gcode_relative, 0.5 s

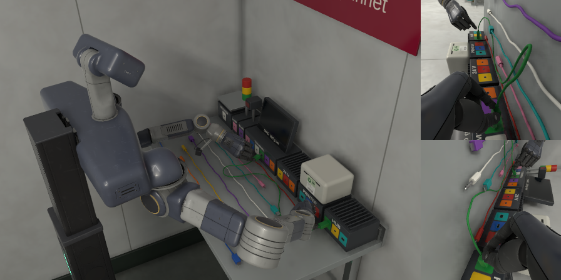R 537 -297 58, 69 -12 -71, 15 99 -2, 0, tips 15 40 124, 17 49 125, 6 43 69, -10 41 61, -22 40 55. L 596 117 46, 74 -20 -64, 15 98 -14, 0, tips 14 -38 125, 15 -60 127, 6 -44 68, -10 -41 61, -21 -40 55. Base. Camera -230 -988 1091, 41 71 -57, 85 -53 -5

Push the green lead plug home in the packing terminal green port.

T1 G91 G1 X-20.8 Y3.3 Z17.9 A0.0 B0.0 C0.0 S5.1
T1 M100 (thumb) -0.5 -7.8 0.6
T1 M100 (index) -1.7 8.6 0.6
T1 M100 (middle) 0.0 -0.1 3.6
T1 M100 (ring) 0.0 -1.0 3.6
T1 M100 (little) 0.0 -0.5 2.4
T2 G91 G1 X-5.4 Y3.5 Z-0.8
T2 M100 (index) 0.5 -1.3 0.4
